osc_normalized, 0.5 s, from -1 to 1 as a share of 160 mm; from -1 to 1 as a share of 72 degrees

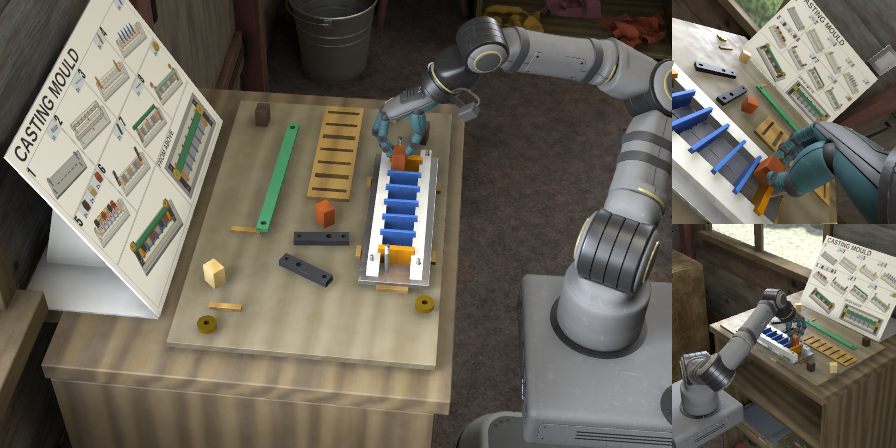R 386 -138 88, 3 2 -100, 100 -2 3, 15, tips 13 25 104, 20 53 106, 5 53 104. Base. Camera 360 1114 1112, 7 -72 -69, -100 -9 -1

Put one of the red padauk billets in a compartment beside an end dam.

[0.012, 0.000, -0.151, 0.000, 0.000, 0.000, 0.98, 0.000, 0.000, 0.000, 0.007, -0.005, -0.004, 0.001, 0.005, 0.007, 0.000, 0.000, 0.000]
